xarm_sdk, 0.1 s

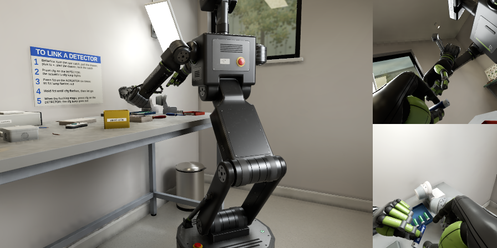R 424 174 1042, 12 70 -71, 98 -18 0, 23, tips 15 21 124, 15 73 125, 6 43 75, -10 40 67, -22 39 59. L 430 224 1009, -16 -89 -43, 7 42 -90, 1, tips 16 -36 124, 16 -59 125, 7 -45 63, -10 -42 56, -22 -42 51. Base. Camera -1177 633 988, 93 -34 -12, -34 -94 -1
right.set_servo_cartesian([423.8, 174.1, 1041.9, -179.8, -45.0, 79.8])
right.set_gripper_position(201)
right.move_thumb(14.6, 20.8, 124.1)
right.move_index(14.9, 73.5, 125.0)
right.move_middle(6.5, 43.5, 74.6)
right.move_ring(-10.1, 40.2, 66.6)
right.move_little(-21.6, 39.2, 59.4)
left.set_servo_cartesian([429.7, 223.6, 1008.7, -115.4, -0.5, 170.0])
left.set_gripper_position(6)
left.move_thumb(16.1, -36.2, 124.1)
left.move_index(16.5, -58.8, 125.2)
left.move_middle(6.6, -45.0, 62.6)
left.move_ring(-10.5, -42.5, 56.0)
left.move_little(-22.0, -41.7, 51.2)
base.move(0.0, 0.0, 0.0)

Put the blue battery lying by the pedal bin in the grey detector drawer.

right.set_servo_cartesian([423.7, 174.2, 1041.8, -179.8, -44.9, 79.8])
right.move_thumb(14.7, 20.8, 124.1)
right.move_index(14.8, 73.5, 124.9)
right.move_middle(6.3, 43.3, 74.2)
right.move_ring(-10.1, 40.2, 66.8)
right.move_little(-21.3, 39.2, 59.4)
left.set_servo_cartesian([429.2, 223.9, 1008.2, -115.4, -0.5, 170.0])
left.set_gripper_position(0)
left.move_thumb(17.0, -52.1, 118.2)
left.move_index(18.8, -42.7, 119.1)
left.move_middle(6.6, -45.0, 62.5)
left.move_ring(-10.7, -42.7, 55.7)
left.move_little(-21.4, -41.0, 51.4)
base.move(0.0, -0.1, 0.0)
